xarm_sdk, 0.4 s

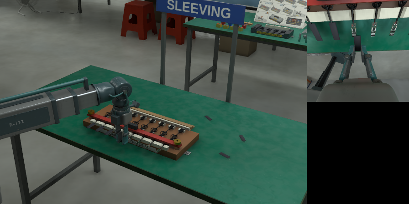R 622 50 63, 0 0 -100, 54 -84 0, 16. Base. Camera 186 -1218 903, 37 81 -45, 91 -41 1
arm.set_servo_cartesian([621.6, 49.8, 63.1, 180.0, -0.2, 32.8])
arm.set_gripper_position(142)
base.move(0.0, 0.0, 0.0)

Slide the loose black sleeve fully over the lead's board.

arm.set_servo_cartesian([604.2, 48.9, 46.7, 180.1, 0.0, 32.8])
arm.set_gripper_position(113)
